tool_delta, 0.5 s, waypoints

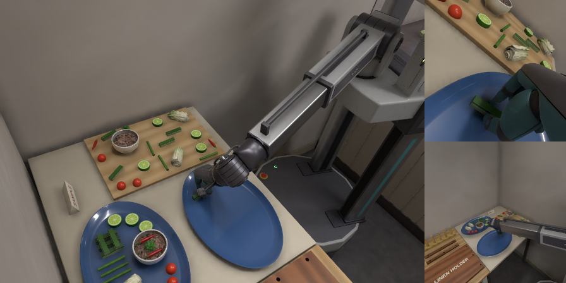R 48 857 641, 2 100 -4, -53 5 85, 0, tips 15 35 122, 16 63 122, 6 33 75, -9 29 69, -18 31 60. Base. Camera 879, 7 70 72, 100 -9 0

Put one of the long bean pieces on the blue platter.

R500500489500500500517t500487500i499511500m500503505r501500503l501500505 B500500500
